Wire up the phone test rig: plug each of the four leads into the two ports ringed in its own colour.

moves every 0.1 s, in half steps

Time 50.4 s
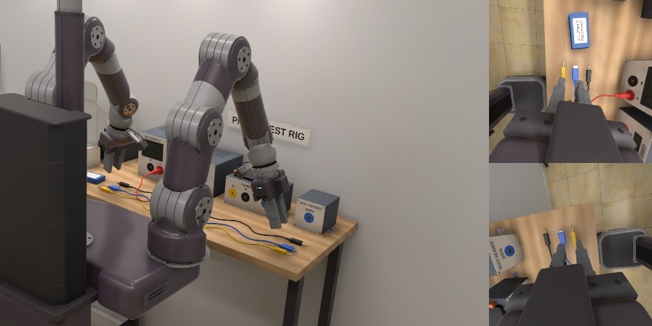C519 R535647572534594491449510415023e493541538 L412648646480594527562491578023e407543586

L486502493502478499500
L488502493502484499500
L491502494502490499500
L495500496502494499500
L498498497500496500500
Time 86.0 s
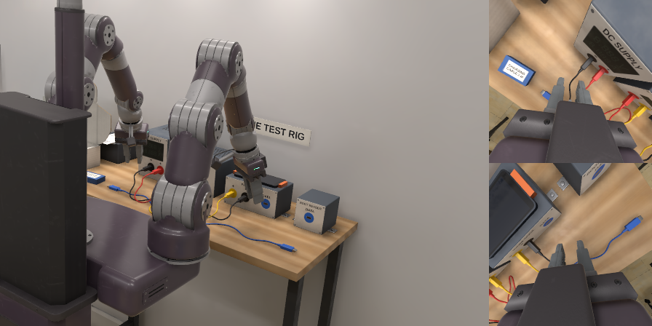C519 R521646610527595515541503409026e490546552 L425648667500593536600498503026e410543600

R527500458501536502500e510494493 L486500478498460497500
R526502456500538500500e510494493 L484500477499460498500
R526502456498538501500e510496493 L486500476499462498500
R526500456501538502500e511498491 L487502477498462497500
R526500456501538502500e512496492 L486502478498462497500
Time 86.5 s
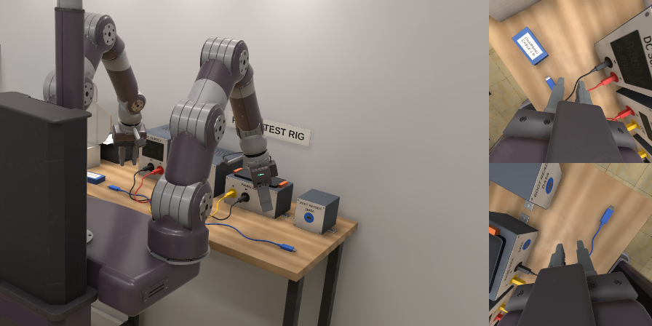C519 R528647598529595506507504400026e493544549 L421648661490594533592496538026e411542598

R526500456501538502500 L486500478498462497500
R524502457501536502500 L487500477497462499500
R524500457500536500500 L487502477499464498500
R524500457500538500500 L487502477498464497503
R523500458501536502500 L486500476498462497500
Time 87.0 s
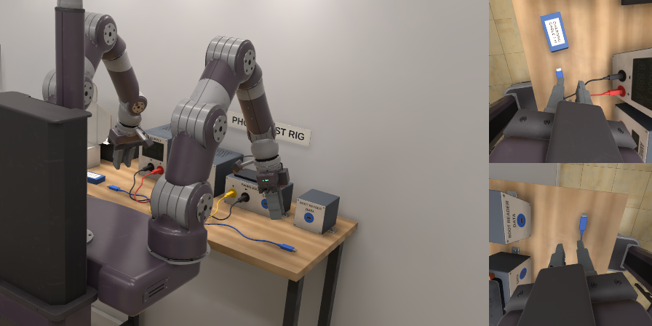C519 R535647587529596497472505404026e496544546 L417649655482595526573495568029e411542597

R522500461501534502500 L487500477499464498500
R519500468500528500500 L489500481501470497500
R513500477500520500500 L492500484501476497500
R509500484500514500500 L493500490499482498500
R507498488500510500500 L496500493500488500500
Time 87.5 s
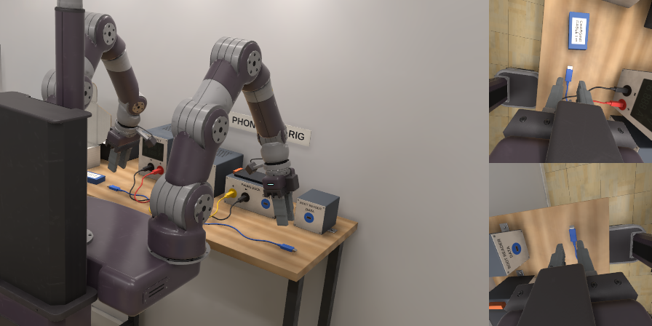C519 R540648579526596491450505414026e499544544 L415649651477595520553494585029e411542596

R503498493
hold
hold
hold
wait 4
R499514498 L498514501
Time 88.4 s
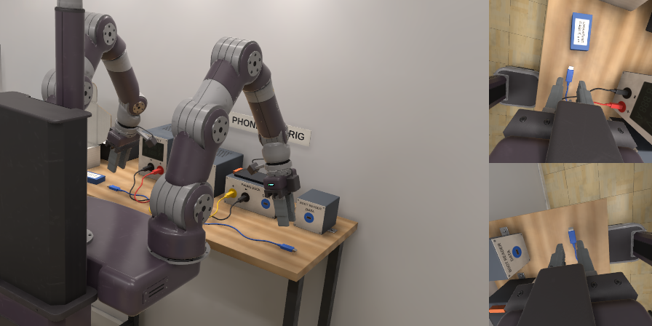C519 R540648579526596491448505415026e499544544 L414650651477595520551494586029e411542596

R499532496 L498532501
R502546496 L499544503
R501552494 L499550503
R501544494 L497544502
R503536493 L494536502
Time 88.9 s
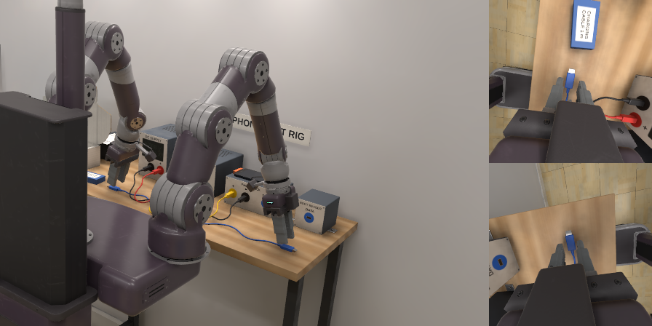C519 R541661578526596490448505415026e503549550 L414662652477595520551495586029e414548604

R506530494 L494528502
R504524495 L496522501
R502512496 L498512501
hold
R501502497502500499503 L499500498
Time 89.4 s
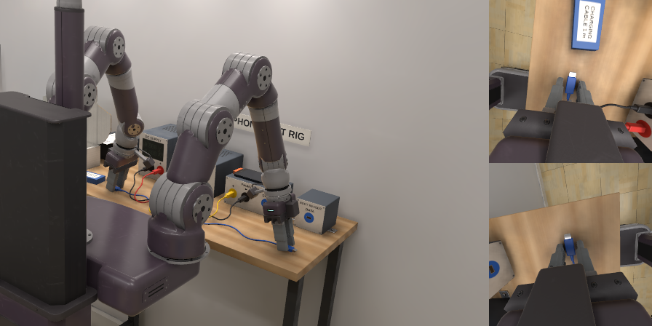C519 R542664578526596491448506415026e505552552 L413666652477595520551495586029e414551607

R501502497500500500474 L499500498500500500471
hold
hold
hold
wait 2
R503488501501496497500 L496478493
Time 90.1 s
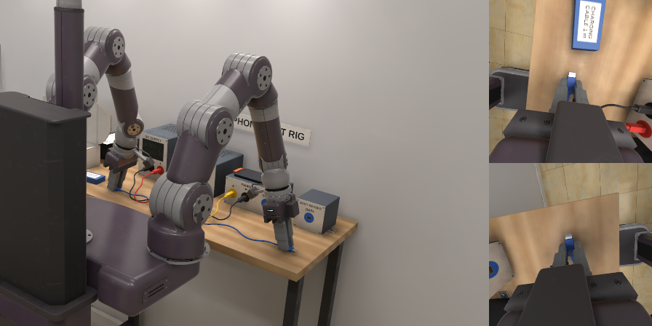C519 R542664577526596490449505414016e505552552 L413666652477595520551495586016e414551608

R506474501501494497500 L492456484500502500500
R506460501500490500500 L481438467500506500500
R506456501500484500500 L472432451500512500500
R509462503500480500500 L468448435498522501500
R513472506500476500500 L475470423497530502500
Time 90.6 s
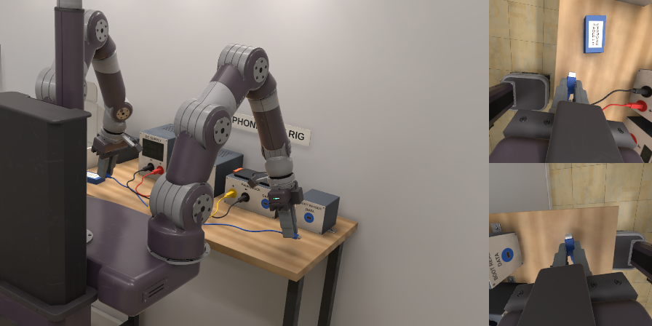C519 R544655578527596494461505408016e503547547 L407651640480595523562494579016e407540591

R516480509499474498500 L510486418498528504500
R514484510499474498500 L550492421498522501500
R514488507500476500500 L576498427497516499500
R513490506500476500500 L586502435497512499500
R512492507499474498500 L591502439499510498500
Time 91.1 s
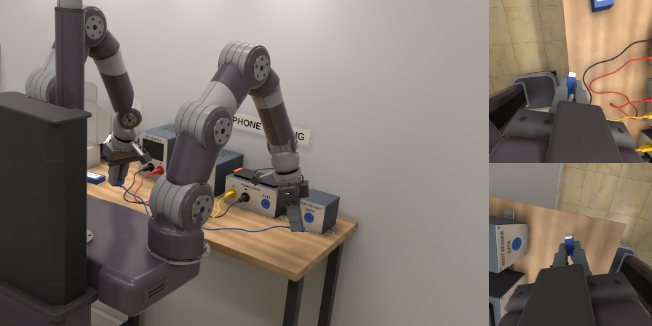C519 R548652581528596500484504401016e503545545 L423650622482595526574496567016e409537577

R511492509499474498500 L594500442498508497500
R512494507500476500500 L594502442496508498500
R512496507500476500500 L592502443497508499500
R512496507500474500500 L592500443499508498500
R512496507499474498500 L592500443498508497500
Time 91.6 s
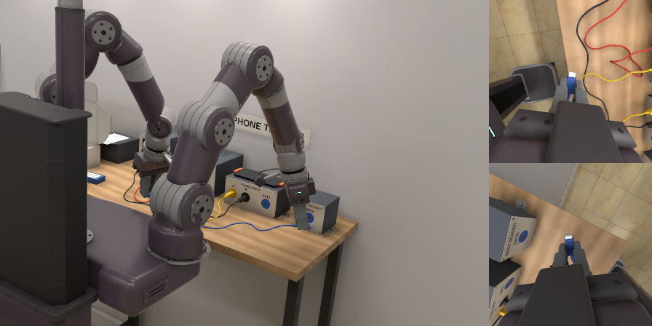C519 R551651583528596506509504400016e505545544 L448650607484595527579496561016e419538573

R512496507499476498500 L592500443498510497500
R510496508502476499500 L592500443497510499500
R510498508502474499500 L595500448497512499500
R511498505499474498500 L596500457499516498500
R512496507499476498500 L593502477499526498500
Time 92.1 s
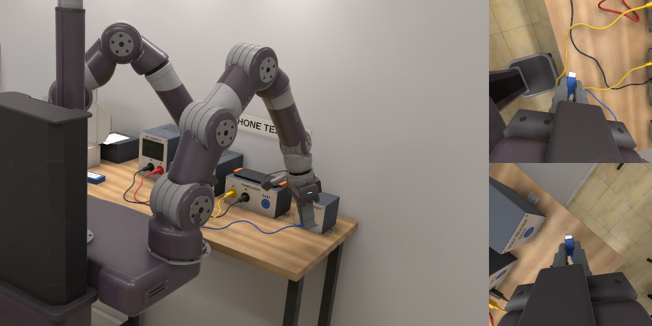C519 R555650585527596512532503405016e507546544 L473650594487595528586497551016e433543569

R510496508499476498500 L586502496500534500500
R509496506499474498500 L571500513500536500500
R509498506500474500500 L559498523500536500500
R507496507500476500500 L548498533500536500500
R510496508501476497500 L543500536502538499500
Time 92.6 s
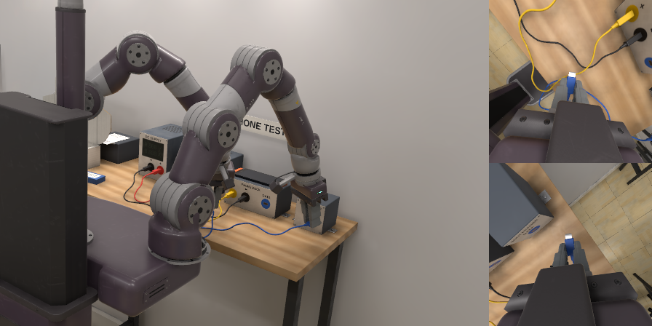C519 R558650587524596517553502415016e509546543 L490650599495595531598498520016e442548571

R510496508501474497500 L538500539502538499500
R510496508499474498500 L535500542502536499500
R509498506499474498500 L533498543502536499500
R509498506499476498500 L532498541501536502500
R509496506502476499500 L532498541501536502500
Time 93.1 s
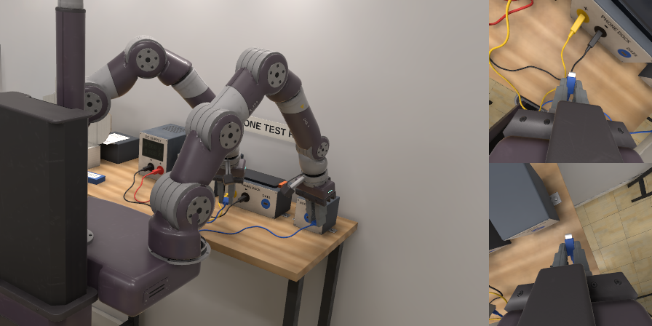C519 R561650590520595522572501431016e512548543 L501651610505595531599499486016e446551576

R509496506502476499500 L532500541503536501500
R507498507499478498500 L534498540502536499500
R506498506499480498500 L531498539502536499500
R505496504499484498500 L528500534502532499500
R501496502500490500500 L524498529502526499500
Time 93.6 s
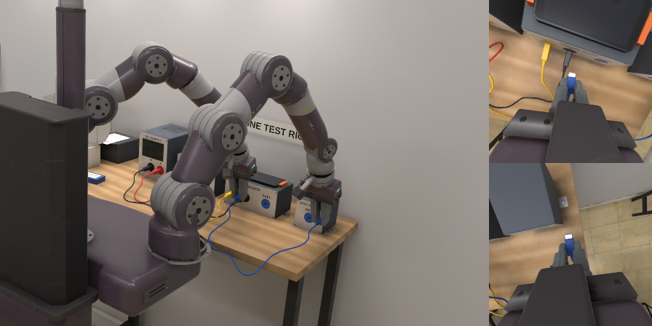C519 R564650591516595525583500445016e515549543 L510651621514595528589500455016e449555582

R500498500500492500500 L517496522503518501500
R500498500502494499500 L509498513503514501500
L503498505
R497498499500498500500 L498498501
hold
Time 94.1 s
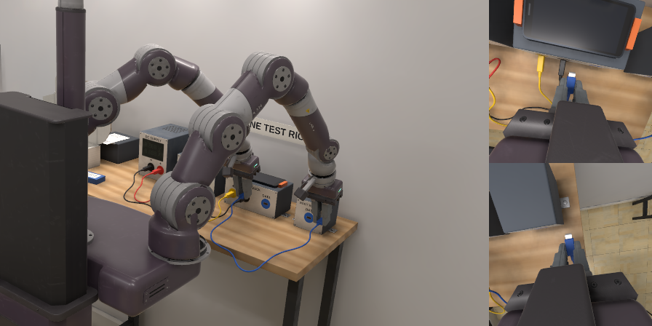C519 R564650591515595526586501448016e515549543 L512651624517595528585501448016e450557584

hold
hold
hold
R497496499
R496496501 L494498499
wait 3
R479502509 L515502490496502498500
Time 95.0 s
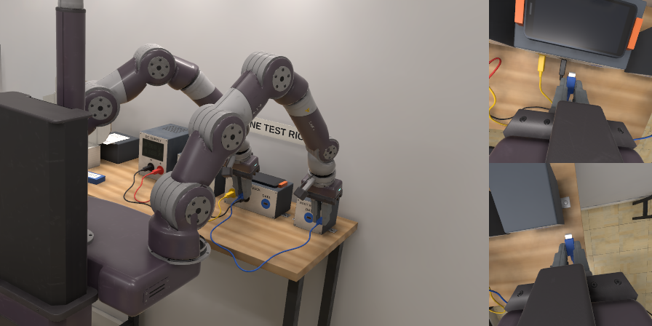C519 R564650592515595526586501448016e515549543 L512651624516595528586501448016e450556584

R460506519498500501500 L533508478495502496500
R447510528 L546514472496504493500
R446514534499500503500 L550520474497504492500
R465522533499500503500 L538522492
R491524530 L522522512498502497500
